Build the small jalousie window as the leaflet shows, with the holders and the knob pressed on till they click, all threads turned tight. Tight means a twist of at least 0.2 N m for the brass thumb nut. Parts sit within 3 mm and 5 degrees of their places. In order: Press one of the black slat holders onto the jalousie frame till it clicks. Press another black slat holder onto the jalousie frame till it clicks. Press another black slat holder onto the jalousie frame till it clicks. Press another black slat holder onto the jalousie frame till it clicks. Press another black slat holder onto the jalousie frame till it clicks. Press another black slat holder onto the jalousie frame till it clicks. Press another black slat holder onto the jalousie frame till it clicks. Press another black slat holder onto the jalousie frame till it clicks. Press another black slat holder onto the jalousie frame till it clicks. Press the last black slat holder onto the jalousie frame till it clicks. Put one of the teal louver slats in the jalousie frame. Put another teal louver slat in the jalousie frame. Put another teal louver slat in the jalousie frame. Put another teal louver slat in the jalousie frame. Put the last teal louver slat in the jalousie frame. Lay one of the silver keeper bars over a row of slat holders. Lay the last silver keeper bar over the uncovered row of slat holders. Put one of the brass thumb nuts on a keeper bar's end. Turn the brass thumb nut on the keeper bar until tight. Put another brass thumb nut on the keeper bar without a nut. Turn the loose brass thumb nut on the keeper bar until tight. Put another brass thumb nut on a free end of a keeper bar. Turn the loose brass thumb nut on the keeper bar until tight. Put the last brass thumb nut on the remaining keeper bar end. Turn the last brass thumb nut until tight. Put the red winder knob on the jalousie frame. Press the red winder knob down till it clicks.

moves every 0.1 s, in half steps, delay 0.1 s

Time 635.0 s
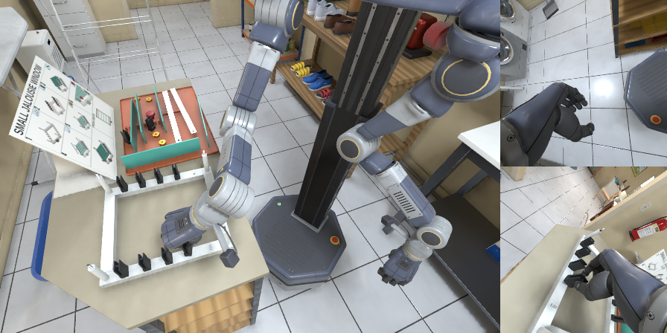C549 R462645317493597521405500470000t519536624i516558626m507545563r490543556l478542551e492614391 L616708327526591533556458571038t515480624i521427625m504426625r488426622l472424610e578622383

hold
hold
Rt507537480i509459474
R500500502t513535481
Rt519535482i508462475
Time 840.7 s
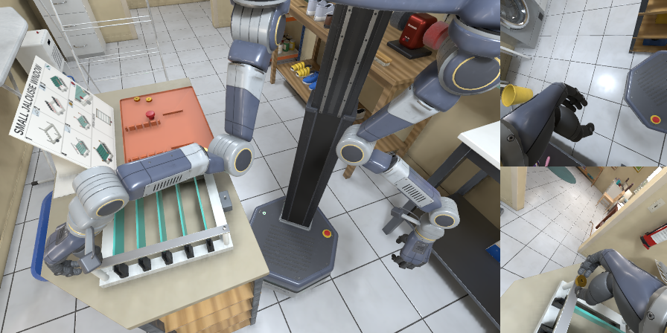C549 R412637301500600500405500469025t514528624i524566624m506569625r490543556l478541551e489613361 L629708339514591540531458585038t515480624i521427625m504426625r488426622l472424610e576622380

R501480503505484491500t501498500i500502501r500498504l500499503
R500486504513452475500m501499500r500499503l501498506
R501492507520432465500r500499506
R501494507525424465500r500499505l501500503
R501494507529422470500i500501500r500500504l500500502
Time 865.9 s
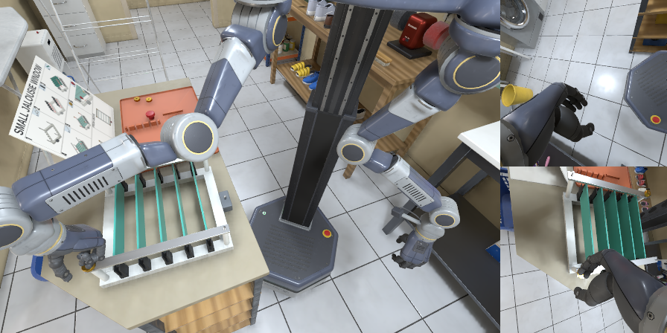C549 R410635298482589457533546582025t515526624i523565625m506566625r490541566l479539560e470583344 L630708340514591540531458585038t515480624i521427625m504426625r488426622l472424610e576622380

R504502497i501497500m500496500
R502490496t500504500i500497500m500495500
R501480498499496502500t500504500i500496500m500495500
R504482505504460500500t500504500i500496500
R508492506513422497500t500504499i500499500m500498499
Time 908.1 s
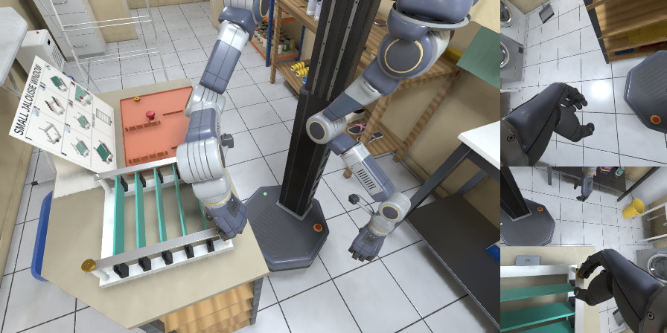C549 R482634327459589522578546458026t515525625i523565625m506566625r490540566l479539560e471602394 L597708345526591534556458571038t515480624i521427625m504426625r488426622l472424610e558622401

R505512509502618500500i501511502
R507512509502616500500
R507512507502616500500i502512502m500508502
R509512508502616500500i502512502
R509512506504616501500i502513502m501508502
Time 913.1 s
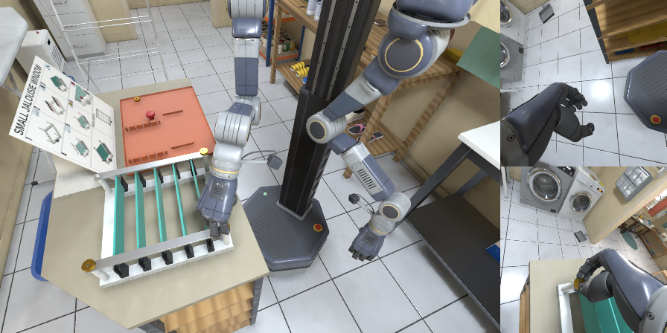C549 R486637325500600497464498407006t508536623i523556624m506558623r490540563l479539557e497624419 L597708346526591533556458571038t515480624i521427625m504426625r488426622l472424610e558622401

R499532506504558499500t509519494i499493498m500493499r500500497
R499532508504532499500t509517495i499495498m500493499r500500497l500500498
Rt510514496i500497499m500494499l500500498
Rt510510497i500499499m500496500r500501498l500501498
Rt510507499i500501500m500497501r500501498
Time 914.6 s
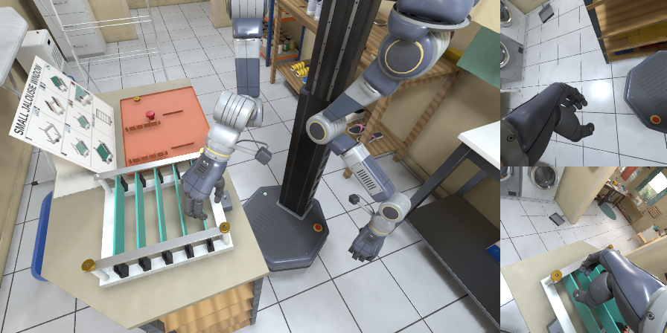C549 R470629337500600500436500424036t515521624i524572625m507573625r490540565l479539559e498624419 L597708345526591534556458571038t515480624i521427625m504426625r488426622l472424610e558622401

R397514584
R397512583
R398512581500502500500
R399514583
R403514585
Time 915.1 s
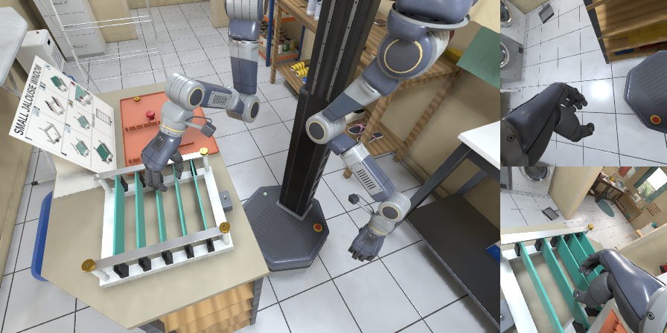C549 R442632359501600500435500424036t515521624i524572625m507572625r490540566l478539560e494627430 L597708345526591534556458571038t515480624i521427625m504426625r488426622l472424610e558622401

R406514590
R410512595
R415514600
R420514604
R426512607
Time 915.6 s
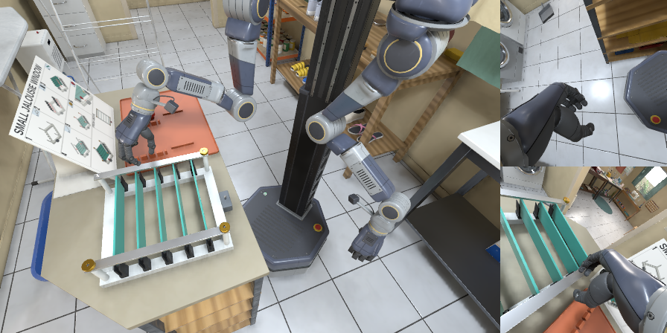C549 R417636385501600500435500424036t515521624i524572625m507572625r490540566l478539560e491627432 L597708345526591534556458571038t515480624i521427625m504426625r488426622l472424610e558622401

R431512610e474494486
R435512613e466492482
R443512614
R446510619
R452510622
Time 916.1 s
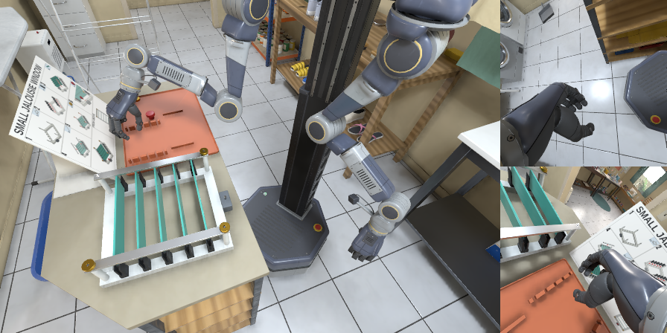C549 R400640417501600500435500424036t515521624i524572625m507572625r490540566l478539560e480625428 L596708345526591534556458571038t515480624i521427625m504426625r488426622l472424610e558622401

R457510625500502502500
R459510625
R462510623
R462510623502500500500
R461510625
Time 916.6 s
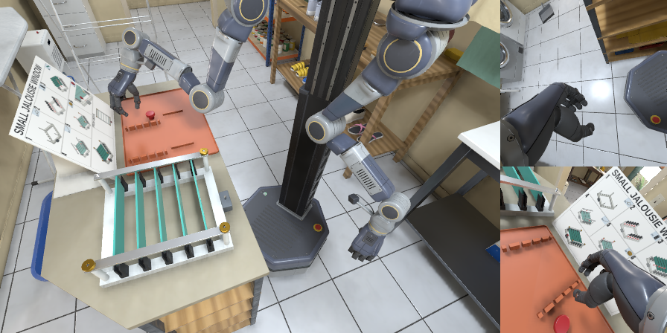C549 R388643451500600499434499425036t515521624i524572625m506572625r490540566l478539560e461618434 L596708345526591534556458571038t515480624i521427625m504426625r488426622l472424610e558622401

R463510626
R463508626
R464510624
R464512620502502500500
R472522599
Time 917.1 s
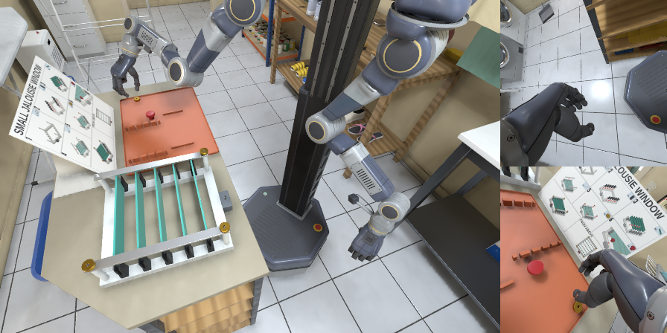C549 R377647485501600499434500425036t515521624i524572625m506572625r490540566l478539560e444606455 L596708345526591534556458571038t515480624i521427625m504426625r488426622l472424610e558622401

R484538560
R494540523
R499522504
hold
hold
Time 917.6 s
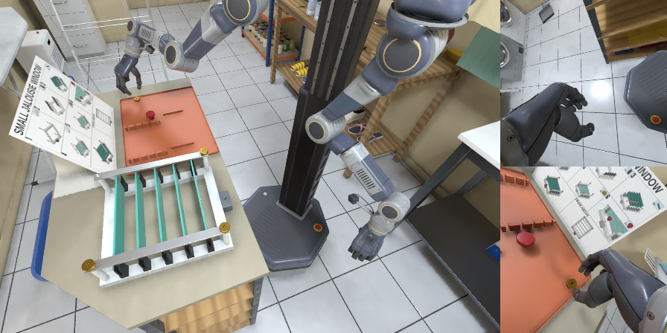C549 R374654493501600500434500425036t515521624i524572625m506572625r490540566l478539560e443602463 L596708345526591534556458571038t515480624i521427625m504426625r488426622l472424610e558622401

hold
hold
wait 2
R505498497
hold
R504498499
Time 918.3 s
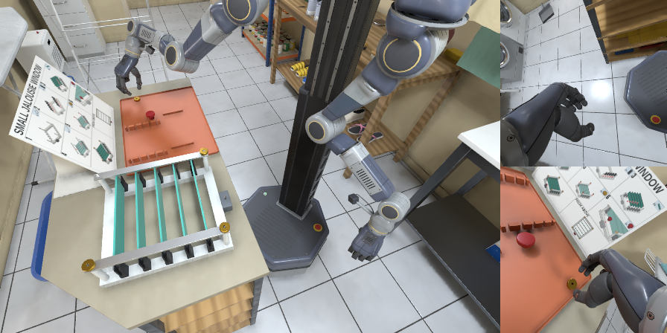C549 R375654493500600500434500425036t515521624i524572625m506572625r490540566l478539560e443602462 L596708345526591534556458571038t515480624i521427625m504426625r488426622l472424610e558622401

hold
hold
R504522501
R502546502
R502550502
R502540502
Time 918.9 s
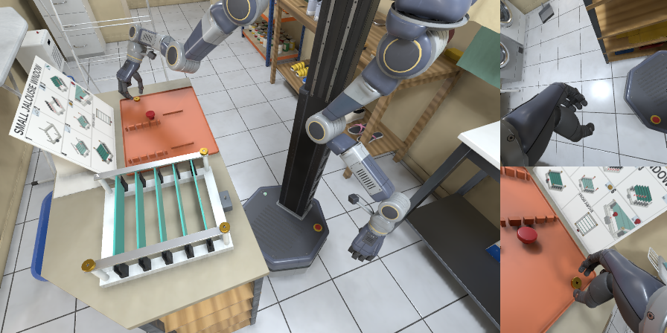C549 R375660493501600500434500425036t515521624i524572625m506572625r490540566l478539560e443603463 L596708345526591534556458571038t515480624i521427625m504426625r488426622l472424610e558622401

R504522501
R504506501
hold
hold
Rt500505500i500495500m500495500
hold
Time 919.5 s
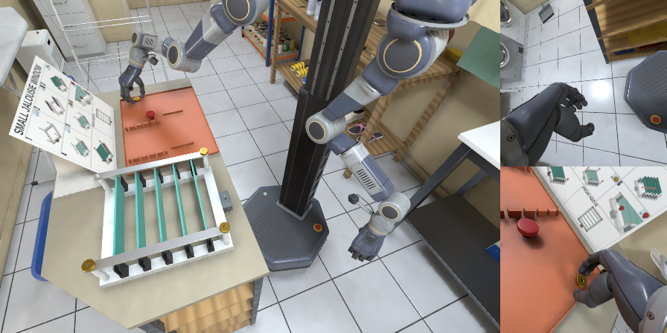C549 R375665493500600500434500425036t515521624i524572625m506572625r490540566l478539560e444603464 L596708345526591534556458571038t515480624i521427625m504426625r488426622l472424610e558622401

Ri500495500m500495500
Rt500504500i500495500m500495500
Rt500504500i500495500m500495500
Rt500504500
Rt501507498i499497499m500497498l501500499
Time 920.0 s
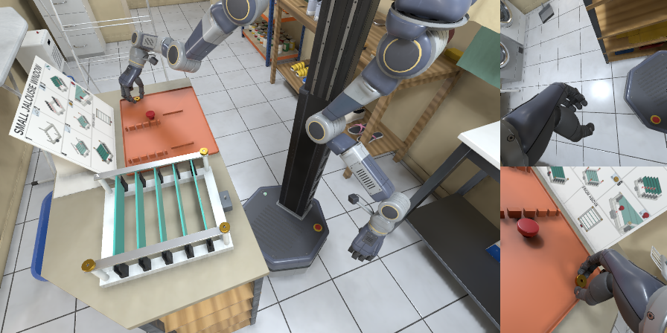C549 R375664493500600500434500425022t515527624i524564626m506565626r490540566l478539560e444603464 L596708345526591534556458571038t515480624i521427625m504426625r488426622l472424610e558622401

Rt502522492i498490496m499490495r500500497l501500498
Rt504534485i497484494m499484492l501500497
Rt503530488i498485495m499485494
Rt502526490i498486495r500500497l501500497
Rt501519494i499489497m500489496
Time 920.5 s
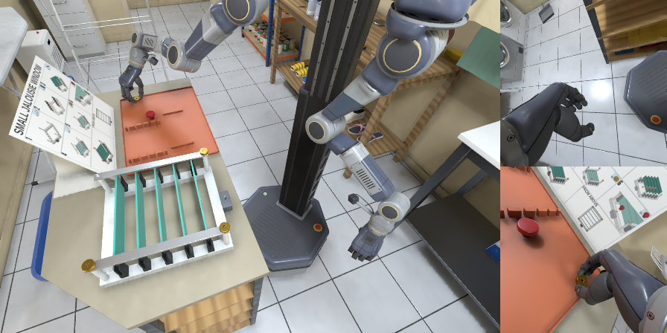C549 R375665493500600500434500425017t516531623i523563625m506564625r490540563l479539557e444603464 L596708345526591534556458571038t515480624i521427625m504426625r488426622l472424610e558622401

R502496500t501518494i499491497m500490496r500500497l501500498
Rt501515496i499492498m500492497r500501497l500500498
Rt500513496i499494498m500493497l500500498
Rt500511497i499495499m500494498r500501497l500500498
Rt500511497i499496499l500501498
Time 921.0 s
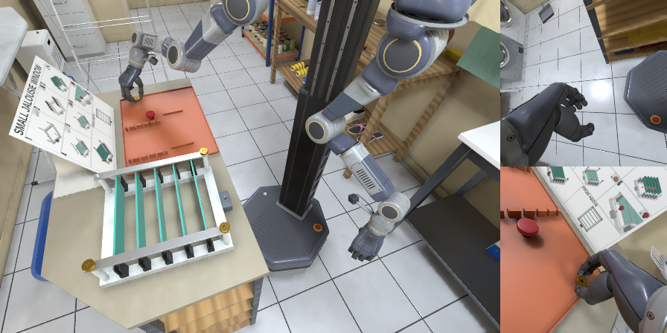C549 R375664493500600500434500425018t515530624i524562625m506564625r490540559l479539554e444603464 L596708345526591534556458571038t515480624i521427625m504426625r488426622l472424610e558622401

R503484492500498502500t500510497r500501498
R506462479500496502500m499494498
R510452451500492500500t500509498r500501499l500501499e500516451
R514458413500486500500t500510498r500501499e507524430
R516466387500484500500t501513496i499494498m500493497l500501499
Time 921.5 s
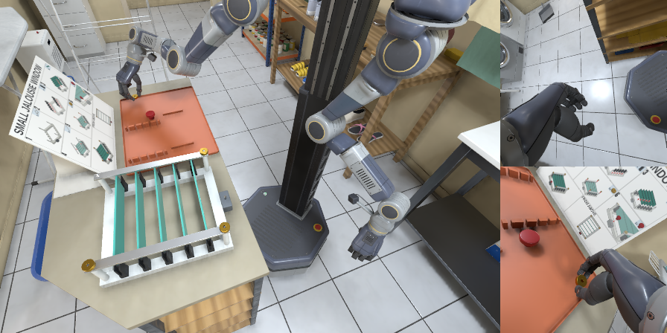C549 R375658488500600500436500423019t515529624i524563625m506564625r490541557l478540552e444605458 L596708346526591533556458571038t515480624i521427625m504426625r488426622l472424610e558622401

R518468379500482500500t501515496i499493498m500492497r500501499
R518470379500480500500t501516495
R519470382498480500500t501517495
R519468382498482498500t501516495
R517468381498482498500
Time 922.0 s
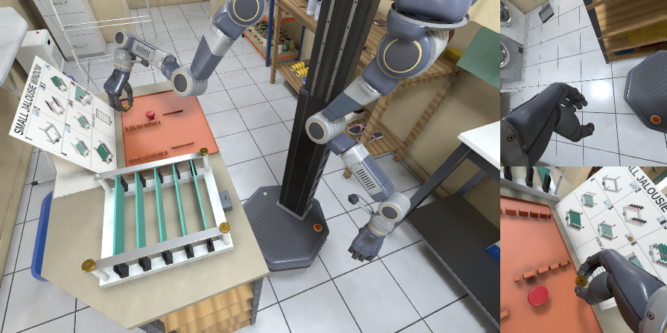C549 R380649452500600500452500412018t515530624i524562625m506564625r490543556l478541551e453614437 L596708345526591534556458571038t515480624i521427625m504426625r488426622l472424610e558622401

R518468379500482500500
R520470380500482500500t501514496
R517470381498480500500
R517468381498480500500
R517468381500482500500
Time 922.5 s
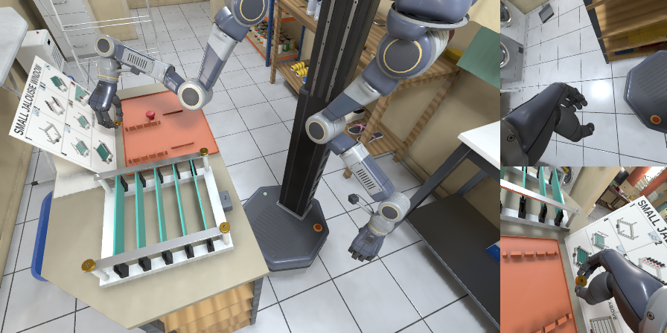C549 R384641419500600500469500405018t515530624i524562625m506564625r490543556l478541551e458614426 L596708345526591534556458571038t515480624i521427625m504426625r488426622l472424610e558622401

R517468381500482500500
R517468381498482502500t500513496e501484456
R519468382498482502500
R519470384500482500500i499494498
R517470385500482500500
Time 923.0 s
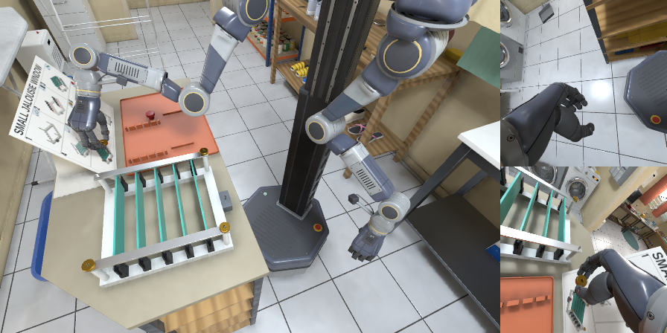C549 R389632386500600500485500401018t514530624i524562625m506564625r490543556l478541551e458610414 L596708345526591534556458571038t515480624i521427625m504426625r488426622l472424610e558622401

R514478403498484500500
R511492431498488500500t501515496i499494498
R508500461
R504500487i499493498
hold
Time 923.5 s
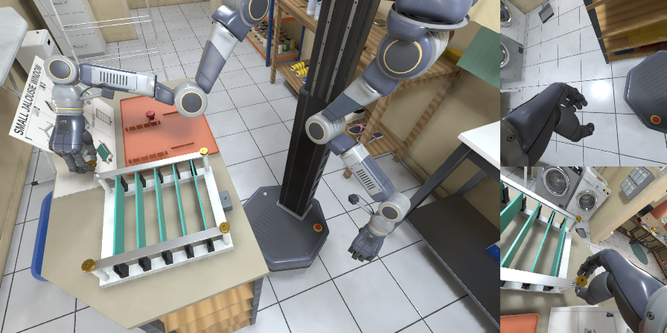C549 R391630366500600500496500400018t514530624i524562625m506564625r490543556l478541551e457606409 L596708345526591534556458571038t515480624i521427625m504426625r488426622l472424610e558622401

R502498502
Rt501514496i499494498
hold
Rt501513496
Rm500493497
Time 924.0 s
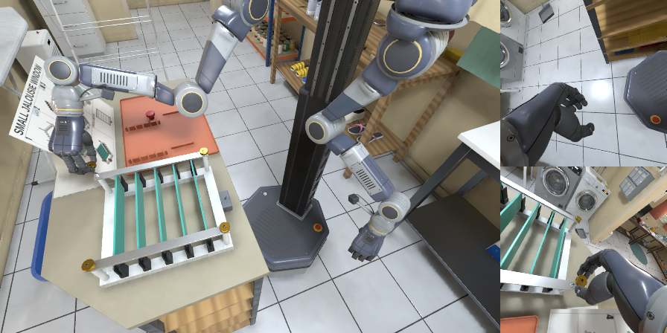C549 R391630366500600500496500400018t514529624i524562625m506564625r490543556l478541551e457606409 L596708345526591534556458571038t515480624i521427625m504426625r488426622l472424610e558622401

hold
Rt501514496m500492497
Rt502515496
R502498502t502516495i499493498
hold
R502498502
hold
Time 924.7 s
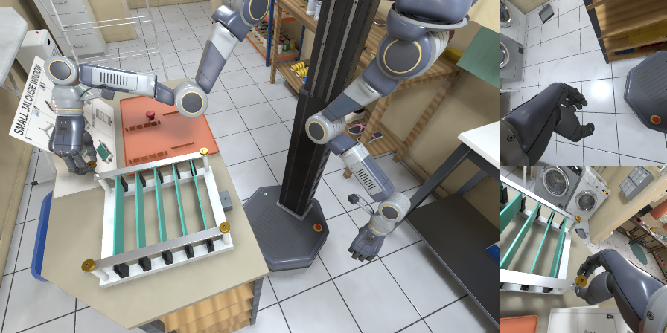C549 R391630366500600500496500400018t515530624i524562625m506564625r490543556l478541551e457606409 L596708345526591534556458571038t515480624i521427625m504426625r488426622l472424610e558622401

hold
R502514502500498500500t501514496
R501530504
R501532504
R502524502500500502500
R502516500
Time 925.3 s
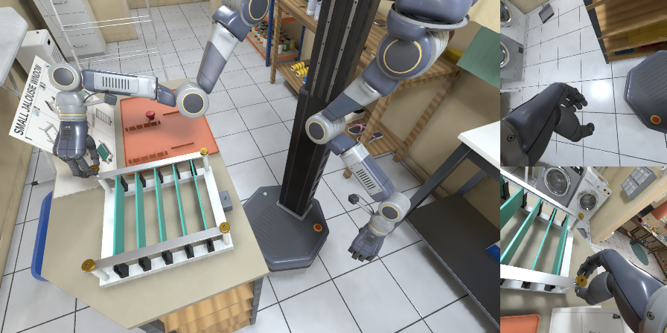C549 R391635367500600500497500400018t515530624i524562625m506564625r490543556l478541551e458608410 L596708345526591534556458571038t515480624i521427625m504426625r488426622l472424610e558622401

R504512501
R504510501
hold
hold
R502504500t502516495
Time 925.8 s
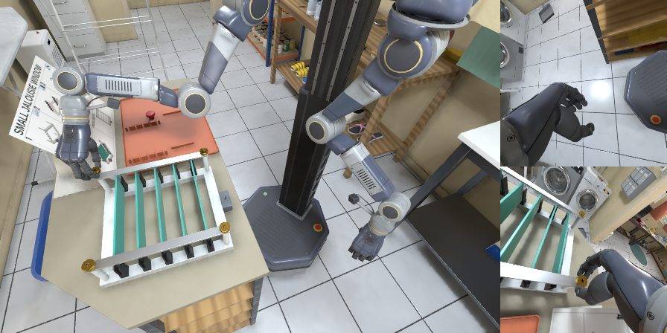C549 R391637366499600499497499400018t514529624i524561625m506563625r490543556l478541551e459608411 L597708345526591534556458571038t515480624i521427625m504426625r488426622l472424610e558622401

R502500500
hold
R504500501
hold
R506502503
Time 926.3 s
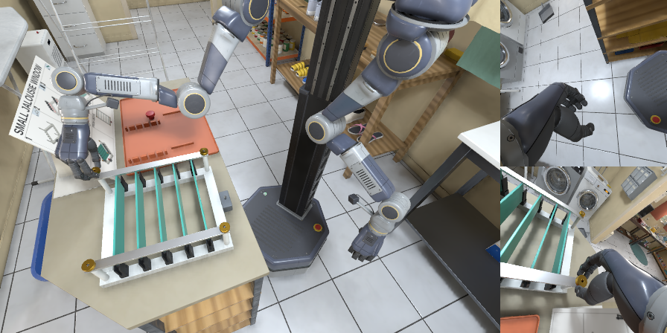C549 R391637366499600500497500400018t515529624i524561625m506563625r490543556l478541551e459608411 L596708345526591534556458571038t515480624i521427625m504426625r488426622l472424610e558622401

hold
R504500503
hold
hold
R501500504
hold
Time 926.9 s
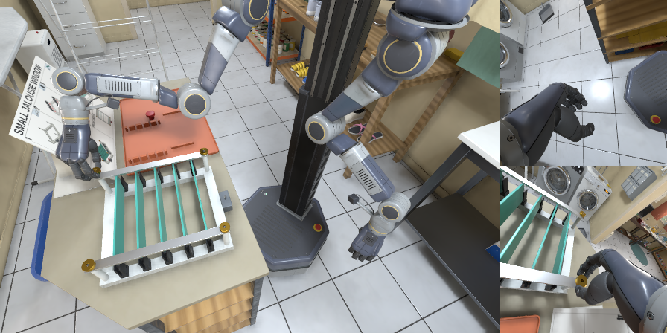C549 R391637366499600500497500400018t515530624i524562625m506564625r490543556l478541551e459608411 L597708345526591534556458571038t515480624i521427625m504426625r488426622l472424610e558622401

R499500504t502516495m500491496
hold
R500500502
Rt502517495i498492497m499490496
R500500502t502518494i498491497
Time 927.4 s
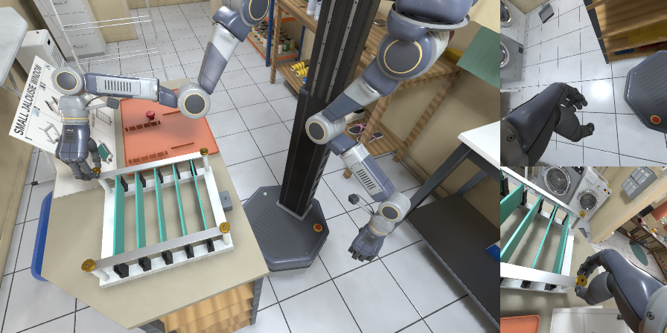C549 R391637366500600500497500400018t515530624i524562625m507564625r490543556l478541551e458608411 L597708345526591534556458571038t515480624i521427625m504426625r488426622l472424610e558622401

hold
Rt502519494m499489496
Rt501517495i498492497m500490496
Rt501513496i499493498m500492497
R502500502t501515496i499492498m500491497
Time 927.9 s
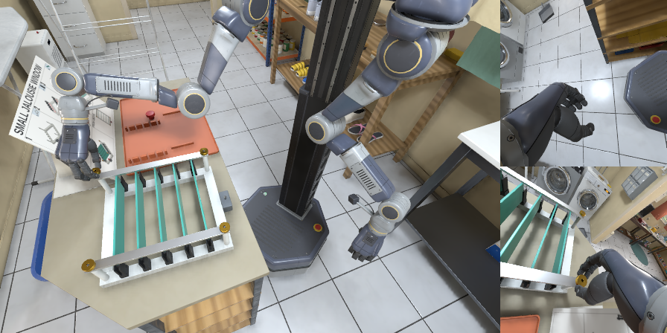C549 R391637366500600500497500400018t515530624i524562625m506564625r490543556l478541551e458608411 L597708345526591534556458571038t515480624i521427625m504426625r488426622l472424610e558622401

R502502502t501517494i499491497m500490496
R502502502t501518494
R502504502i498491497
Rt501517495m499490496
hold
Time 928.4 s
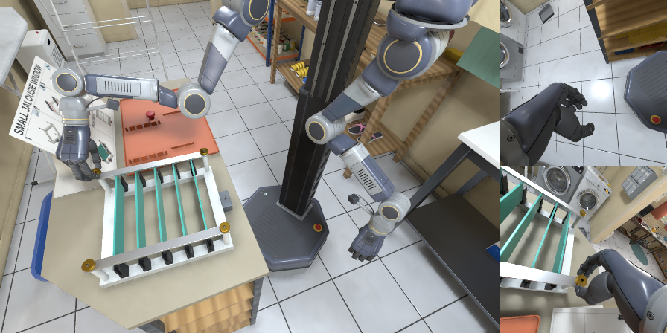C549 R391638366499600500497500400018t515530624i524562625m507564625r490543556l478541551e459608411 L597708345526591534556458571038t515480624i521427625m504426625r488426622l472424610e558622401

hold
Rt500509498i499496499m500495498
Rt500500499i501500500m501500500
Rt500499500i500501500m501502500
Rt500497500i500503500m500503500
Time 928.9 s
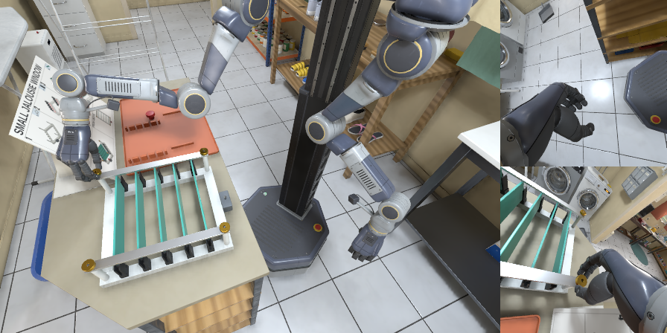C549 R391638366499600500497500400020t515529624i524563625m507565625r490543556l478541551e459608411 L597708345526591534556458571038t515480624i521427625m504426625r488426622l472424610e558622401

hold
Rt500498500
hold
hold
R502494500
R502490500
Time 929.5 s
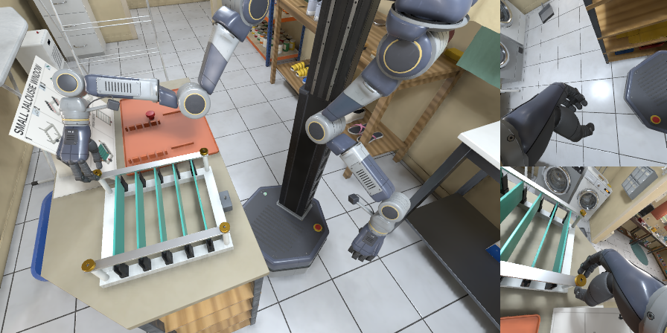C549 R391638366499600500497500400025t515526624i524566625m507567625r490543556l478541551e459608411 L596708345526591534556458571038t515480624i521427625m504426625r488426622l472424610e558622401

R502484500
R502478502
R502478502510482502500i500501500m500501500r500500503l500500502
R500486502528448503500t500499500i500502500r500499504l500499503
R497492504539424508500r500498507l501498506
